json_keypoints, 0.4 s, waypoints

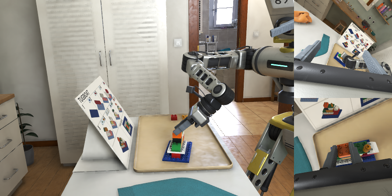R 522 -62 904, 61 -43 -66, -58 -81 -1, 30. L 360 232 1215, 84 -41 -36, -25 -87 42, 110. Base. Camera 935 713 1263, -35 -90 -26, -93 37 -5
{"right": {"points": [447.9, -10.1, 982.7, 536.3, -41.6, 903.7, 507.0, -82.7, 903.5]}, "left": {"points": [259.5, 281.6, 1258.3, 343.7, 175.3, 1243.0, 376.2, 288.4, 1188.0]}, "base": [0.0, 0.0, 0.000]}

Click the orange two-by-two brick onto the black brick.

{"right": {"points": [448.6, -9.7, 982.2, 541.2, -34.5, 902.5, 502.2, -89.5, 902.8]}, "left": {"points": [259.6, 281.9, 1258.5, 343.8, 175.6, 1243.2, 376.4, 288.8, 1188.1]}}
